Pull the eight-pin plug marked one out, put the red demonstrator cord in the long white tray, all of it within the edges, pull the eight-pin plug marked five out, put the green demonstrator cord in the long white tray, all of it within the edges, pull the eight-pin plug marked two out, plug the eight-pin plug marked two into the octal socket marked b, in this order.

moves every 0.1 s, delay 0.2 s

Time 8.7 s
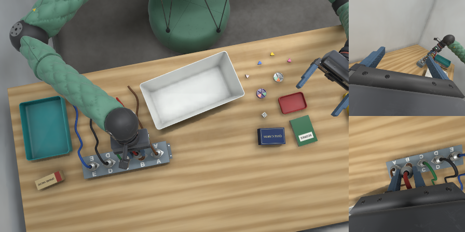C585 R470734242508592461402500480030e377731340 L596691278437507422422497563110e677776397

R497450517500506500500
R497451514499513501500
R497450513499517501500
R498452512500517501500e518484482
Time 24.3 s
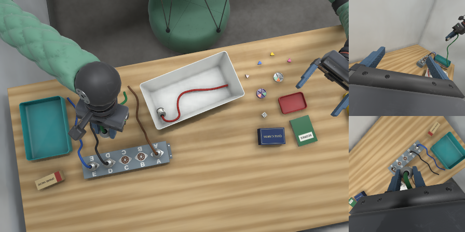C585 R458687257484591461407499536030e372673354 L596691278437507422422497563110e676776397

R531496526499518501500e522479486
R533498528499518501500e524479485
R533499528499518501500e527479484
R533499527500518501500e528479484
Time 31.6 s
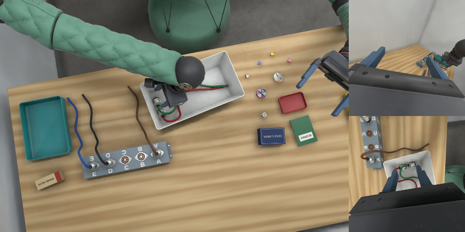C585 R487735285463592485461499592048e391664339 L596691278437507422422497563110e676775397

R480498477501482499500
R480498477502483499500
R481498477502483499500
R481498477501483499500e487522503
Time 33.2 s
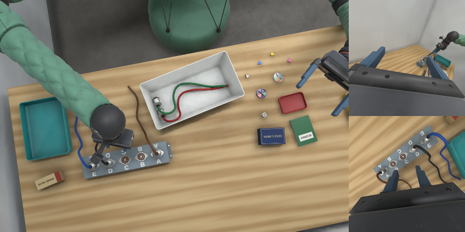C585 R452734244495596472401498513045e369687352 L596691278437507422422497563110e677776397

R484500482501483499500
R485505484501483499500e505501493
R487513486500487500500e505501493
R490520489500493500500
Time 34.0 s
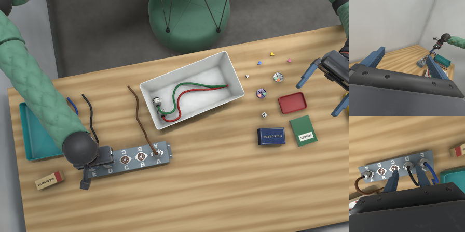C585 R441748231505597475402500480045e368692351 L596691278437507422422497563110e677775397

R501522502
R500518501
R500514501e505508492
R500511502
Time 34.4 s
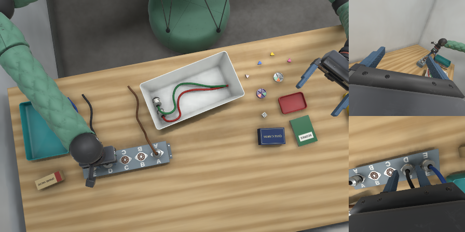C585 R441759231505597475402500480045e368695351 L596691278437507422422497563110e677775397

R501506502
R501500501
hold
R500498502500500500460
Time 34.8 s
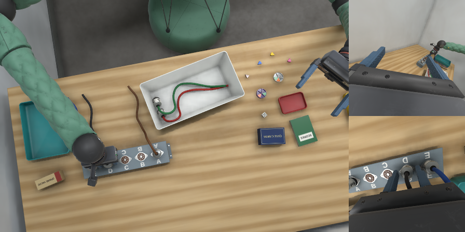C585 R441762231505597474402500480045e368698350 L596691278437507422422497563110e677775397

R500498502500500500460
R500498501500500500460
R501498501500500500460
R501498501500500500490
R501498501500500500490
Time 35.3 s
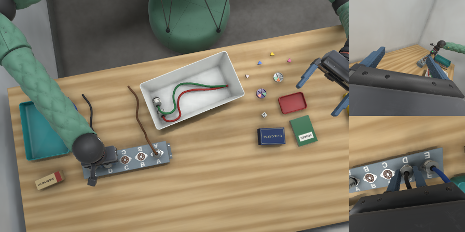C585 R441762231505597475402500480031e368698350 L596691278437507422422497563110e677775397

R501498501500500500490
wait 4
R501495501
R501493501
R501491501500500497500
R501490501500500496500
R501489501498500501500
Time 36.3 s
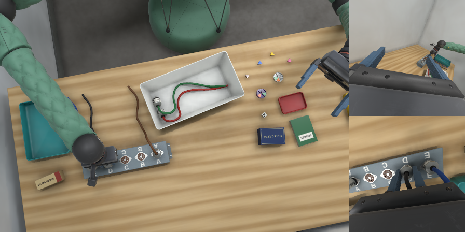C585 R441762231505597475402500480030e368698351 L596691278437507422422497563110e677775397

R502487501497500507500
R502486501499500502500
R501486501500500494500
R500485501499500496500
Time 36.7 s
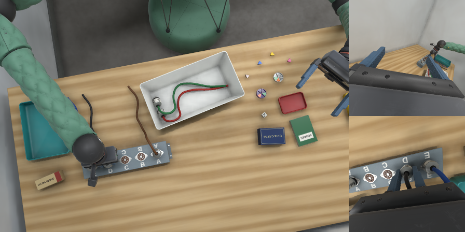C585 R441762231502597475402497480030e368697350 L596691278437507422422497562110e677775397

R501484502498500503500
R502482501 L502499502
R501489501499500500500
R499496500 L499500499
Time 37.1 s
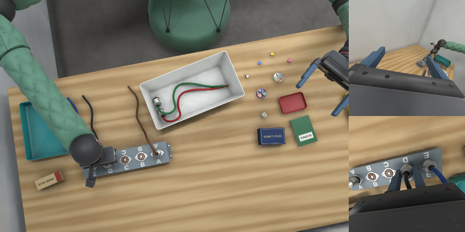C585 R442758231505597475402499480030e368697351 L596691278438507422422497562110e677775397

hold
hold
R501497502
hold
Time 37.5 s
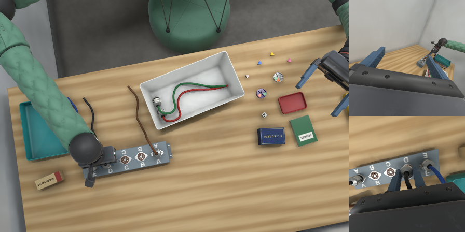C585 R441757231505597474402500480030e368697351 L596691278437507422422497563110e676775397

hold
R501497501
hold
hold
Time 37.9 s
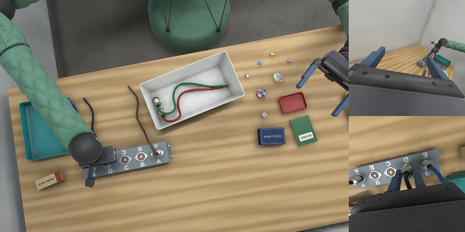C585 R441756231505597474402500480030e368697351 L596691278437507422422497563110e677775397

hold
R509495503
R518492505
R526493507e513492486
R530496508e515489485
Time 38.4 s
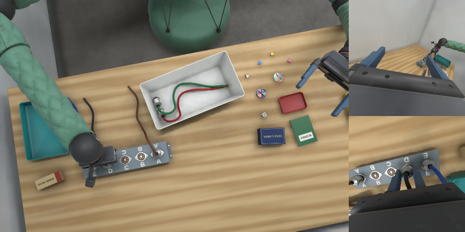C585 R444755231505596474402500480030e369696350 L596691278437507422422497563110e677775397

R533497508e517490483
R532497508
R532498508
R531499508
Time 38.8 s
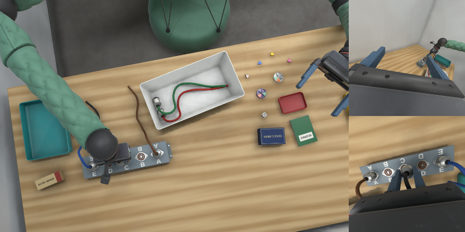C585 R457754234505596474402500480030e373692345 L596691278437507422422497563110e676776397

R527499507
R521500506
R513504505
R505507503
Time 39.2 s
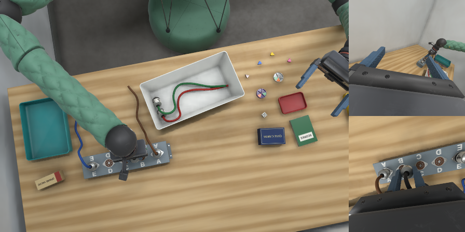C585 R469755237505597474402500480030e377691341 L596691278437507422422497563110e676775397

R501504501
hold
hold
hold
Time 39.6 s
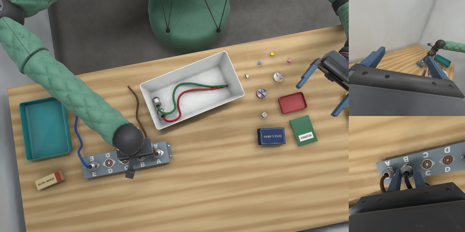C585 R471758237505597474402500480030e378692341 L596691278437507422422497563110e677775397

R500499501
R499500501
R499501501
R500502501
R501503501
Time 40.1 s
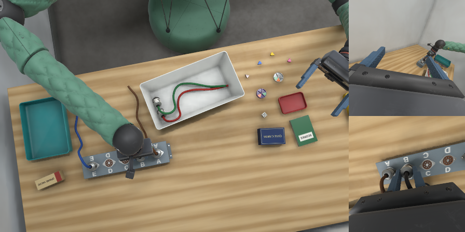C585 R471758237505597474402500480030e378692341 L596691278437507422422497563110e676775397

R501502501
R500500502
hold
hold
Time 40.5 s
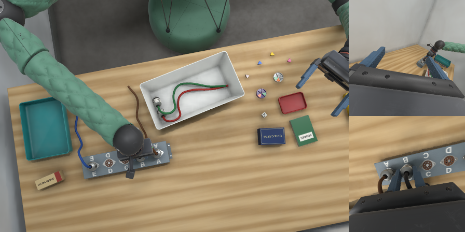C585 R471760237505597474402500480030e378692340 L596691278437507422422497563110e676775397

hold
R501501501
R501504501e508497493
R500505501e508497493
R500506501e505503494
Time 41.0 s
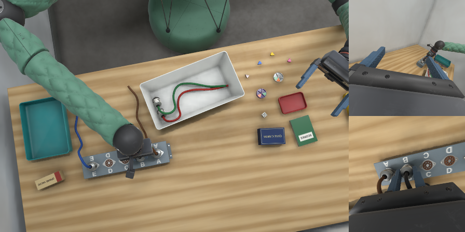C585 R471760237505596474402500480030e378692340 L596691278437507422422497563110e676775397

R500508501500500498500e502507496
R500508502500500496500e501505498
R500508502499500501500
R501508502499500507500
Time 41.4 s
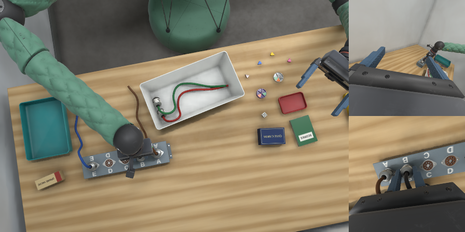C585 R470761237507596473402502480030e377693341 L596691278437507422422497563110e676775397

R501509501501500502500
R500510501502500495500
R499510501501500498500 L499498501
R500511501500500505500
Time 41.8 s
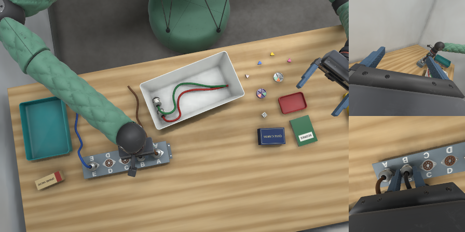C585 R471762237506596472402500480030e377693341 L596691278437507422422497563110e676776396

R501511501501500502500 L502499501
R500510501502500496500
hold
R500509502500500501500
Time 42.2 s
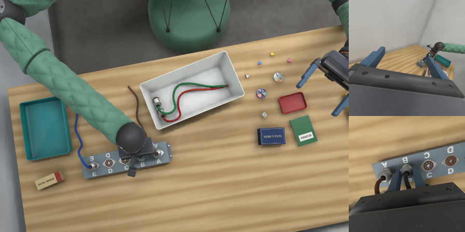C585 R471762237505596473402500480030e377693341 L596691278437507422422497563110e676776396

L501498502
hold
R500508502501500501500 L500499501
hold
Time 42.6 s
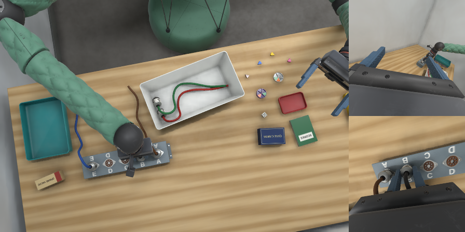C585 R471763237506596472402500480030e377693341 L596691278437507422422497563110e676776396

hold
R500503502
R500499502
R500496502
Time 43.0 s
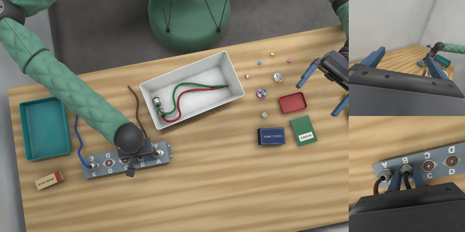C585 R471763237506596472402500480030e378693341 L596691278437507422422497563110e676776397

R500495502
L501497503
hold
R501494502
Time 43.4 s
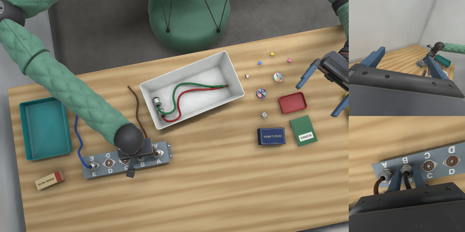C585 R471763237505596473402500480030e378693341 L596691278437507422422497563110e677775397

hold
R500497502
hold
hold
hold
R500498501
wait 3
R500498501500500500515
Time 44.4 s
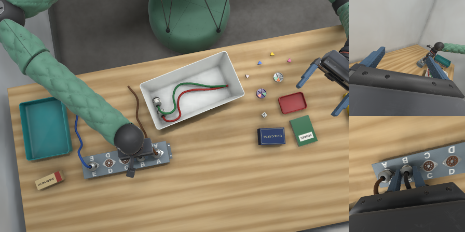C585 R471763237505596473402500480030e378693341 L596691278437507422422497563110e677775397

hold
hold
hold
hold
R501491502
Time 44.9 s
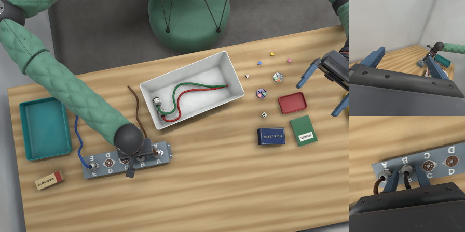C585 R470763237506596473402500480045e378693341 L596691278437507422422497563110e677775397

R501480502
R501467502
R500457502
R500452504499500500500e503488500
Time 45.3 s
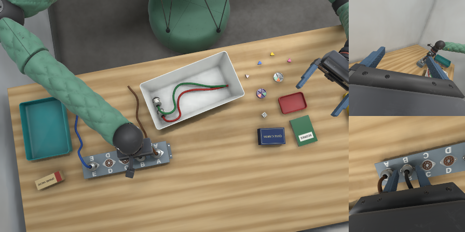C585 R471755237505596473402500480045e377692341 L596691278437507422422497563110e677775397

R499451507498500500500e501486503
R498453514495500499500e494491509
R497459522491500498500
R496470523490500498500
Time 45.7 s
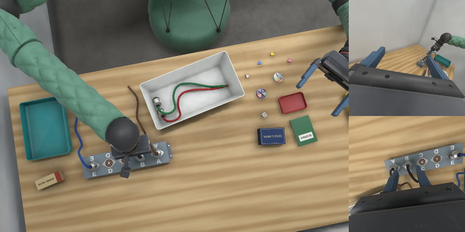C585 R470736240506595469402500480045e375687345 L596691278437507422422497563110e677776397

R497479517492500499500
R499489509496500499500
R501494504
hold
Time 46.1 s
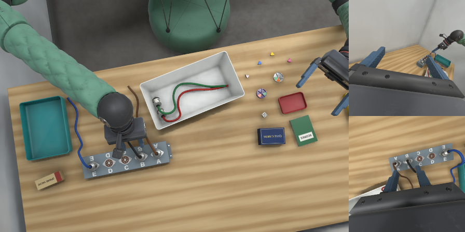C585 R468726247509591458402500480045e368690352 L596691278437507422422497562110e677775397

hold
hold
hold
hold
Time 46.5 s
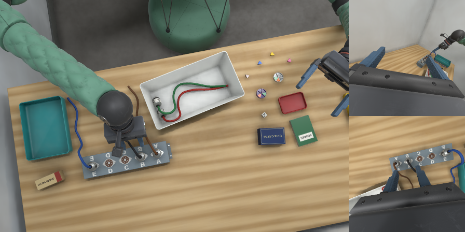C585 R468726247509591459402500480045e368690352 L596691278437507422422497563110e676775397

hold
hold
hold
hold
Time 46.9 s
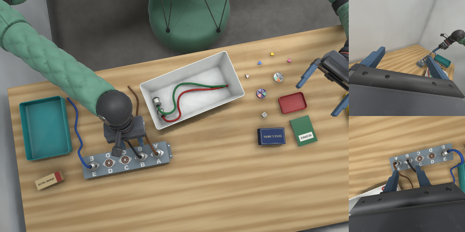C585 R468726247509591459402500480045e368690352 L596691278437507422422497563110e676775397

hold
hold
hold
hold
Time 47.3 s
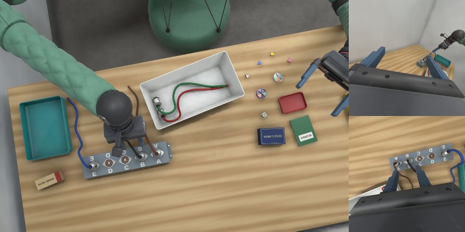C585 R468726247509591459402500480045e368690352 L596691278437507422422497563110e676775397

done
